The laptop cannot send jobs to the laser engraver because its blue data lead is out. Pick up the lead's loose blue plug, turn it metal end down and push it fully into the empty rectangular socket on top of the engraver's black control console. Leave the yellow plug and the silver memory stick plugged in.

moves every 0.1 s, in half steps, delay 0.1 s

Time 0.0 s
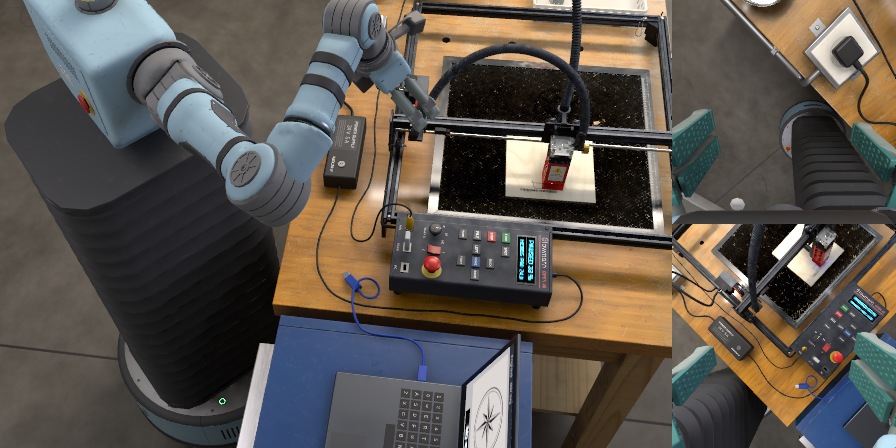C555 R513736471531590531557509418120e468704403 L471787624500600500560500420120e425748590

hold
R500494500e500494500 L500494500
R500480500e500482500 L500482500e500482500
R498464500e500464500 L500464500e500466500
R498452500e494444501 L498452500e500454500
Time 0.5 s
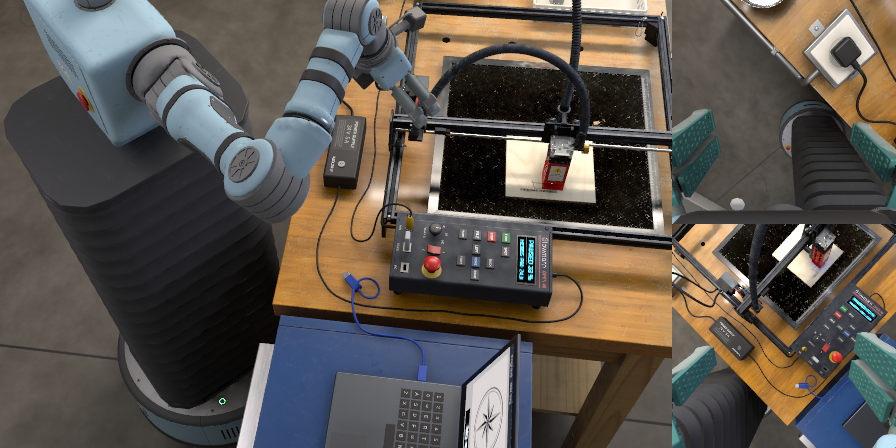C555 R513733471531590531557509418120e468702403 L471784624500600500560500420120e425746590

R498448500e490438502 L498448498e500452500
R500452500e496448501 L498454500e500456500
R500458502e500458500 L500458500e500458500
R500462502e502464500 L500462500e500460500
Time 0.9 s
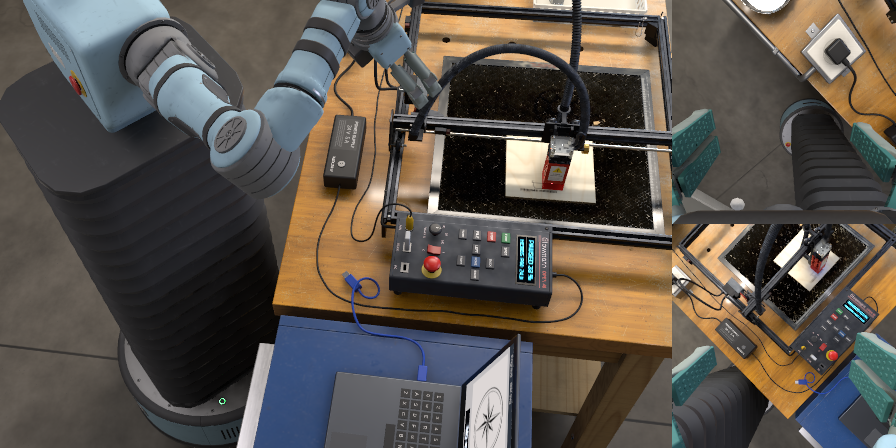C555 R513722471531590531557509418120e466690404 L470773624500600500560500420120e425736590

R500470500e512482498 L502470500e500466498
R500486500e518502496 Le498480498
hold
R500502500
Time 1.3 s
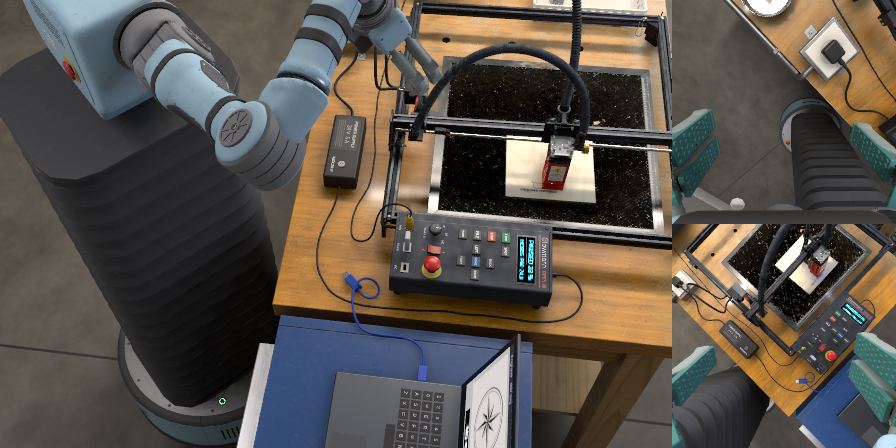C555 R513717471531590531557509418120e468686403 L471768624500600500560500420120e425729590

hold
L498496500
R498502498500502500460
R493524495495512503460
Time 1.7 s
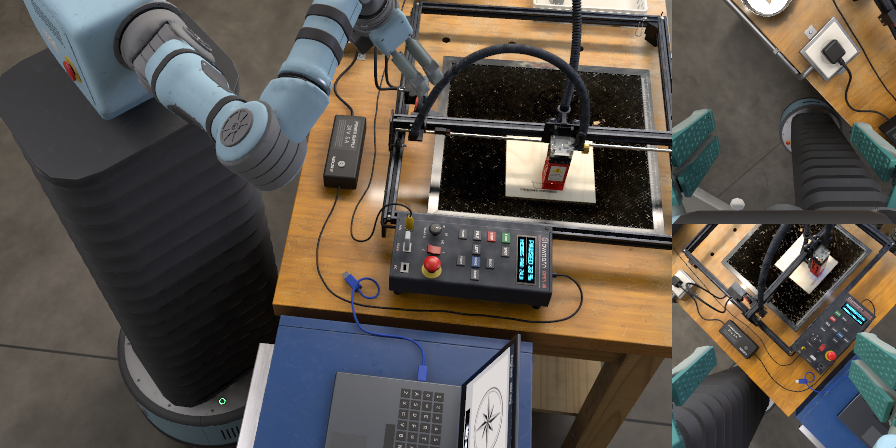C555 R513717471531590531557509418120e468686403 L471768624500600500560500420120e425729590

R488552490487524509460
R482580483482534512460
R477598476478542515460
R474606473478546515460
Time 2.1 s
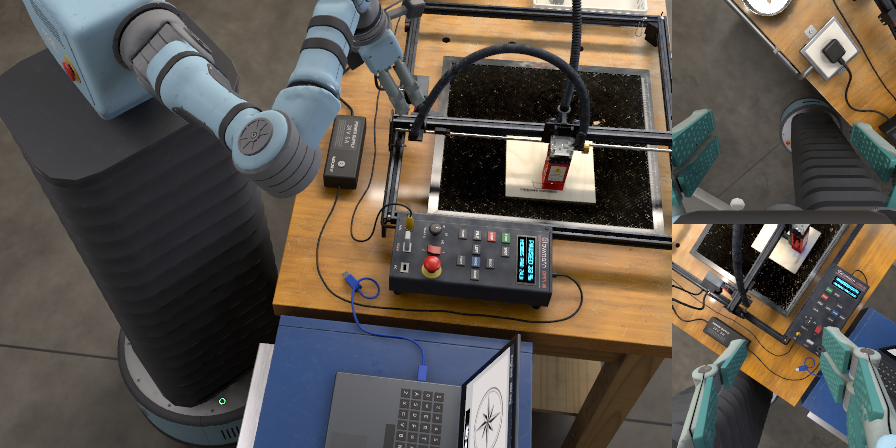C555 R510731468530594516539504408062e473691404 L470768624500600500560500420120e425730590

R471606469478548513500
R469602468482546510500e522554510
R464602464483544508500e522574508
R464600464487544507500e511546506 Le500500500
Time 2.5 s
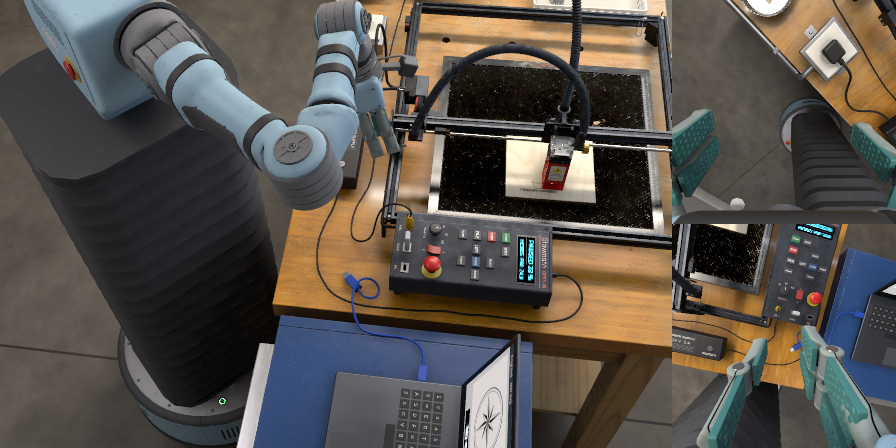C555 R504755463523597494504492400033e479701407 L471768624500600500560500420120e425730590

R463598461487544505500e505520503 Le500498500
R461596461490544502500e496536499 L500500500
R461596461492544500500e482574489
R463596461496544499500e466592484
